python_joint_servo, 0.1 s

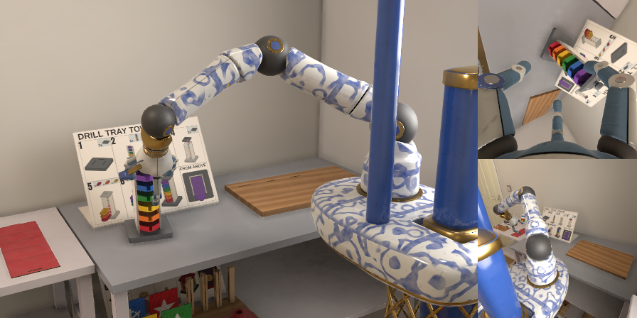R joints -45 57 46 77 101 -81 -58, 391 496 211, 61 -14 -78, 76 -18 63, 93, tips 0 -54 147, 47 27 147, -47 27 147. Torso joints 584. Base. Camera -894 973 688, 83 -47 -29, -50 -87 -2
arm.servo_j([-0.785, 0.992, 0.810, 1.351, 1.759, -1.414, -1.014])
arm.gripper.move(0.093)
arm.move_thumb(0.000, -0.054, 0.147)
arm.move_index(0.047, 0.027, 0.147)
arm.move_middle(-0.047, 0.027, 0.147)
torso.move(0.584)
base.move(0.000, 0.000, 0.000)

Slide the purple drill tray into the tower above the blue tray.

finish()
